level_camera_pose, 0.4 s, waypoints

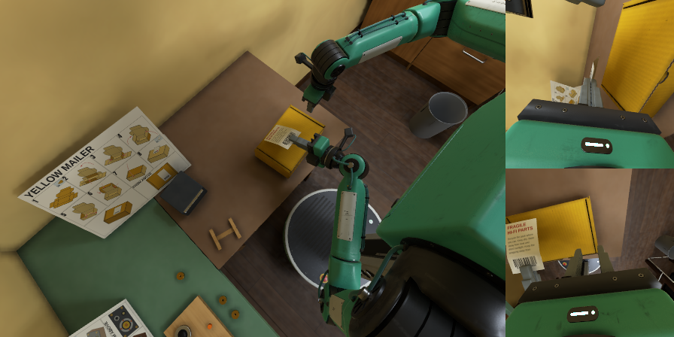R 166 711 443, 0 100 0, 62 0 78, 30. L 95 721 321, -74 34 58, 27 94 -21, 0. Base. Camera 1694, -5 95 30, 100 6 0
R542678361500600500562500578030 L524680330426534558527594479000 B500500500

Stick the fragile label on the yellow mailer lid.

L534685340426534558527594479000
